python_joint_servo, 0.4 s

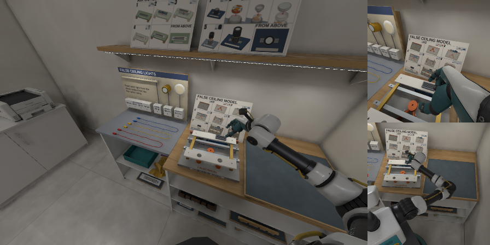R joints 1 69 113 49 -51 74, 517 -431 1025, 35 44 -83, 81 -58 3, 40, tips 15 9 124, 15 85 125, 6 44 74, -10 40 66, -21 39 60. Torso joints 353. Base. Camera 91 -33 1469, 77 -25 -59, -30 -95 1
arm.servo_j([0.021, 1.211, 1.969, 0.860, -0.893, 1.300])
arm.gripper.move(0.040)
arm.move_thumb(0.015, 0.009, 0.124)
arm.move_index(0.015, 0.085, 0.125)
arm.move_middle(0.006, 0.044, 0.074)
arm.move_ring(-0.010, 0.040, 0.066)
arm.move_little(-0.021, 0.039, 0.060)
torso.move(0.353)
base.move(0.000, 0.000, 0.000)

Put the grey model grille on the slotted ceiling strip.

finish()
